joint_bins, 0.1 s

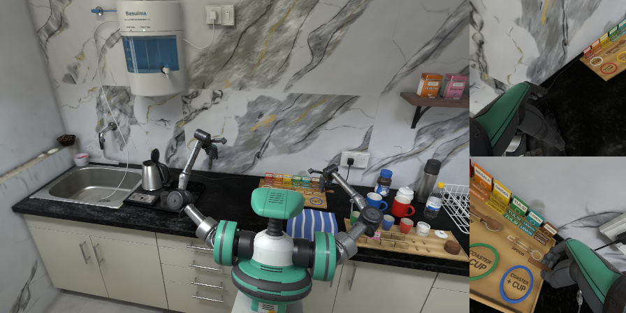R joints 127 48 -88 82 77 -75 36, 696 -249 72, 0 0 -100, 100 -1 0, 7, tips 15 36 124, 24 58 126, 6 59 125, -10 42 57, -22 41 52. L joints 143 61 -60 85 85 -115 22, 491 365 308, 0 0 -100, -100 0 0, 96, tips 15 12 123, 21 -106 124, 4 -106 125, -13 -107 122, -28 -104 102. Torso joints 88. Base. Camera -796 -23 1010, 88 18 -45, 20 -98 -1

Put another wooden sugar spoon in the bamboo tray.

127 116 126 117 127 131 130 0 128 128 128 128 128 128 128 128 128 128 128 128 128 128 128 128 128 128 128 128 128 128 255 128 128 128 128 128 128 128 128 128 128 128 128 128 128 128 128 128 128 128
